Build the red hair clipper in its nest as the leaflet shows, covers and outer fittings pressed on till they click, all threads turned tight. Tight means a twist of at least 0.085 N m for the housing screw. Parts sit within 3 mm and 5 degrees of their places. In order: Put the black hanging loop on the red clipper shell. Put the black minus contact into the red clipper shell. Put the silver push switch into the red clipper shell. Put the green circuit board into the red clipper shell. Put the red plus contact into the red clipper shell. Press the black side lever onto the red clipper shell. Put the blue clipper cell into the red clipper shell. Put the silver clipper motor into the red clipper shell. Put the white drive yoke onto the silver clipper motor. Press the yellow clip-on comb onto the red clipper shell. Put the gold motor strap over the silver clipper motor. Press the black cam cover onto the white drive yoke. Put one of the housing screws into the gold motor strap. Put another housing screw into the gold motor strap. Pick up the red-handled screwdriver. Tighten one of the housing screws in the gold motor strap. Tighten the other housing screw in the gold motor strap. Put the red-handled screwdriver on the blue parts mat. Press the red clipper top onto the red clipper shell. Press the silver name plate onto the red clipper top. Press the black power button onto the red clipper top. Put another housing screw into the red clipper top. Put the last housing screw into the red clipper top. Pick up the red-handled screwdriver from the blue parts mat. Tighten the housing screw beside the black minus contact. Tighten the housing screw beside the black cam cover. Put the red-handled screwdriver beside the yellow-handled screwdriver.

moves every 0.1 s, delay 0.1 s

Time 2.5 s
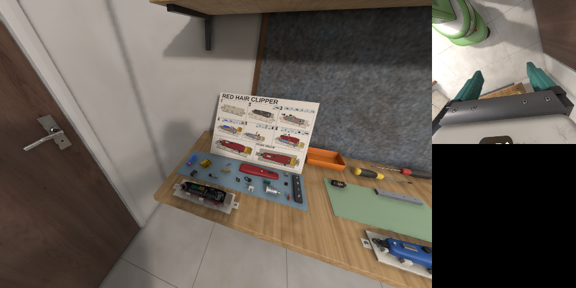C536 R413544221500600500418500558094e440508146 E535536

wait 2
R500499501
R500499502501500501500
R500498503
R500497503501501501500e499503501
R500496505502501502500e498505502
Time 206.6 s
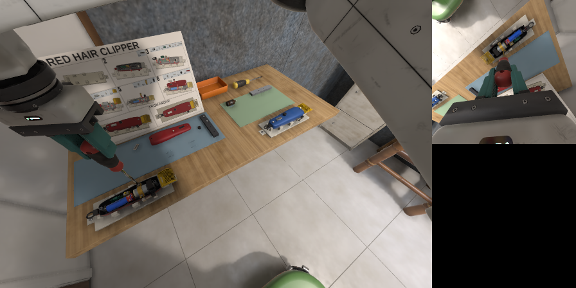C554 R443562289500600499402500482031e526501313 E472554

R499500499500442500500
R499500499500441500500e497512502
R499500499500441500500e499505501
R500500498500442500500e498502500
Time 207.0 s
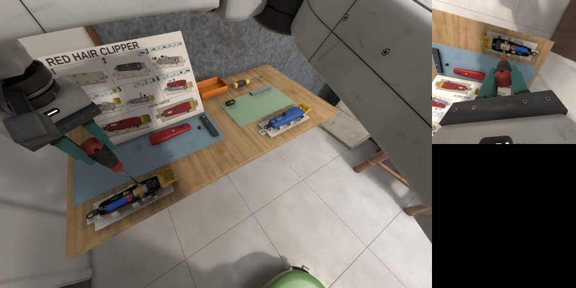C554 R443563289501600500450500414031e524507314 E472554

R500500498500442500500
R500500499500442500500e499511502
R500500499500441500500
R501500499500441500500e500510502
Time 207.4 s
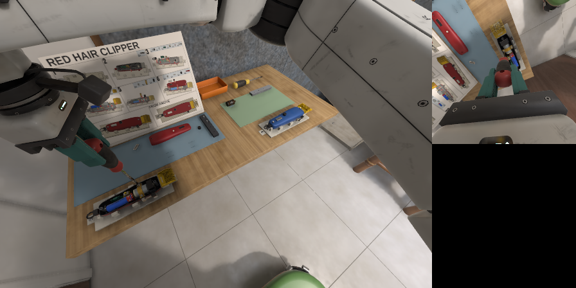C554 R443563288501600500532500405031e524510315 E472554

R501500499500442500500
R502499499500442500500e499508501
R501500499500441500500
R501499500500441500500e499509501
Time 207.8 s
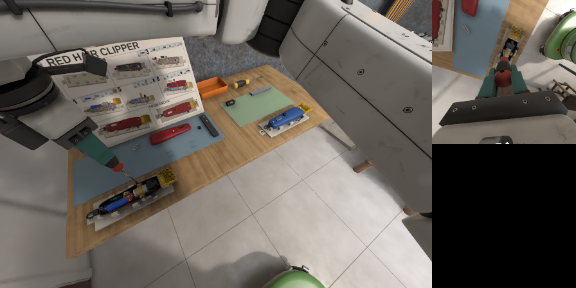C554 R443563288501600501593500463031e523514316 E472554

R501500500500442500500
R502500500500442500500e500507501
R502500500500441500500
R501499501500441500500
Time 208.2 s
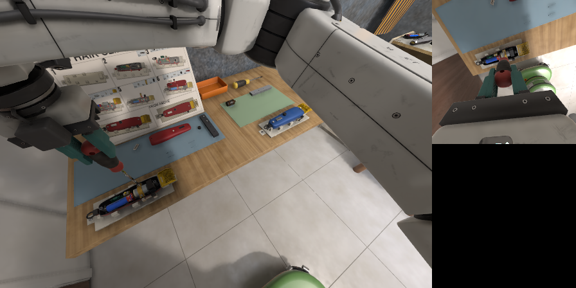C554 R444563288500600501588500547031e524518316 E472554

R500500501500446500500
R500503500500466500500
R500506500500491500500
R500505500500522500500
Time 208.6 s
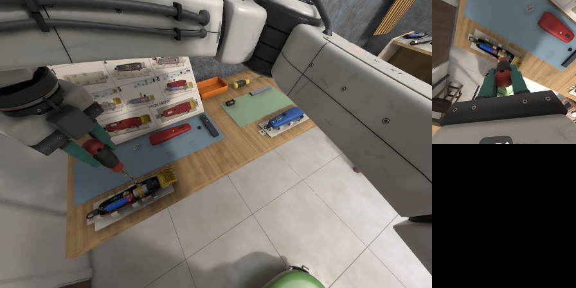C554 R444564288499600501536500593031e523523317 E472554

R500503499500546500500
R500503499500557500500
R500503499500559500500e501494500
R499503500500560500500
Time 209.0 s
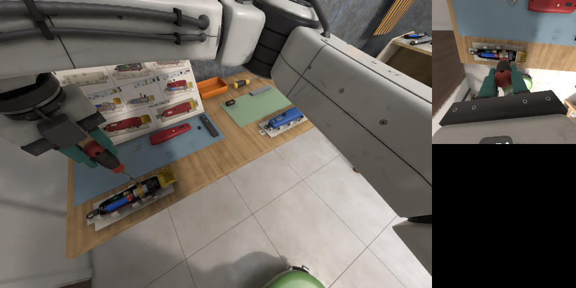C554 R444564288499600501578500563031e523523317 E472554

R499503500500560499500
R499503500500560499500e499494499
R500503500501560500500
R500503500501560500500e500491499
